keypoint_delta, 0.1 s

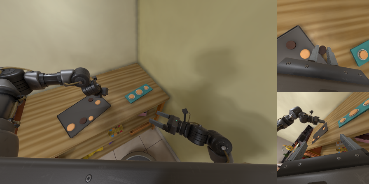R 97 491 224, -85 17 50, 50 57 65, 110. L -266 564 449, -1 86 50, 100 0 1, 26. Base. Camera 647, 0 77 64, 100 0 0

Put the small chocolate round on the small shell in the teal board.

R500500500 L554500520503499498512499503
